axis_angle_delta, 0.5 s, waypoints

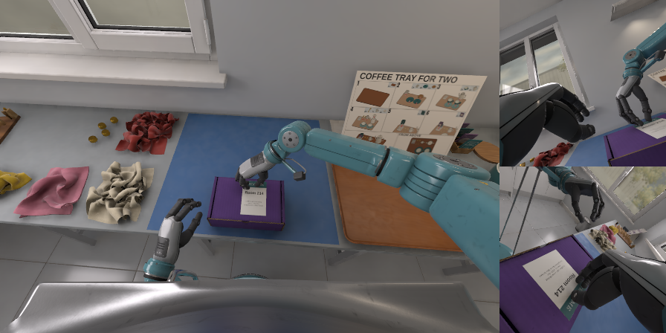R 420 -8 870, 0 1 -100, -11 99 1, 15, tips 16 32 123, 21 62 125, 5 63 125. L 312 139 925, 79 -38 -48, -56 -13 -82, 18, tips 15 -30 125, 21 -63 125, 4 -63 125. Base. Head 0 56. Camera 115 0 1427, 56 0 -83, 0 -100 0

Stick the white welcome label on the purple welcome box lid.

right position: -0.5 0.2 -0.2; rotation: -0.20 -0.97 0.11 0.1; gripper: 1.7; thumb: -0.1 0.0 0.0; index: 0.0 0.1 0.0; middle: 0.0 0.0 0.0
left position: 0.0 0.0 0.0; rotation: -0.40 -0.91 0.09 0.3; gripper: 1.8; thumb: 0.0 0.0 0.0; index: -0.1 0.1 0.0; middle: 0.0 0.0 0.0
base: 0.0 0.0 0.0
